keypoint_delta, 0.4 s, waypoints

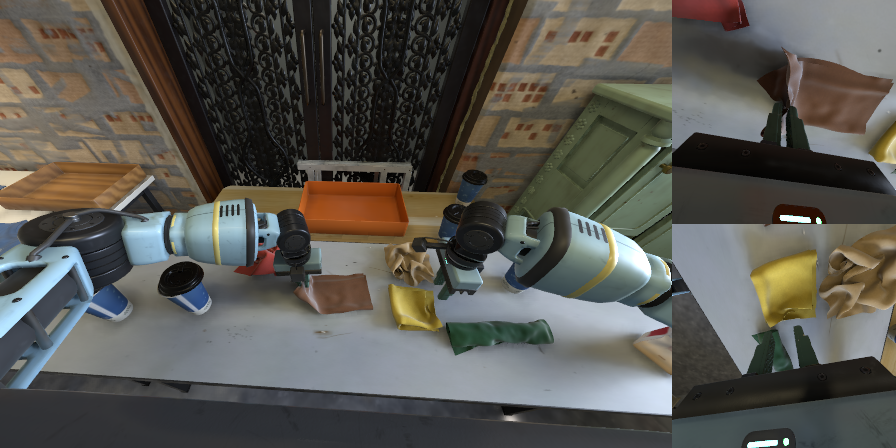R 252 487 270, 0 100 0, 7 0 100, 28. L -90 552 322, 1 100 0, 100 -1 5, 8. Base. Head 3 45. Camera 630, 0 71 71, 100 0 0

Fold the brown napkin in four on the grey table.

R520500490 L574471506468501498477496498 B500500500
